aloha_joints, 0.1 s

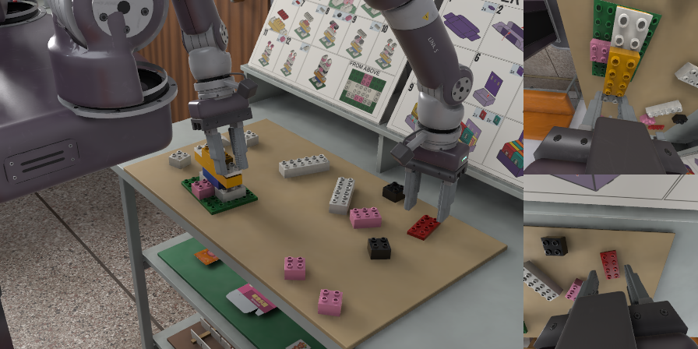R joints 9 74 17 54 0 35 -22, 552 -267 55, 0 0 -100, 23 -97 0, 48. L joints -21 21 81 62 63 22 44, 343 1 93, -4 -34 -94, 99 -12 0, 31. Torso joints 830. Base. Camera -222 -811 639, 53 68 -50, 79 -62 -1
[-0.367, 0.361, 1.419, 1.088, 1.093, 0.382, 0.770, 0.33, 0.158, 1.291, 0.293, 0.940, 0.004, 0.615, -0.390, 0.52, 0.830, 0.000, 0.000, 0.000]

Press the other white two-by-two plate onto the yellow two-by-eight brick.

[-0.365, 0.386, 1.428, 1.062, 1.102, 0.379, 0.758, 0.00, 0.157, 1.341, 0.281, 0.901, 0.004, 0.617, -0.390, 0.52, 0.830, 0.000, 0.000, 0.000]
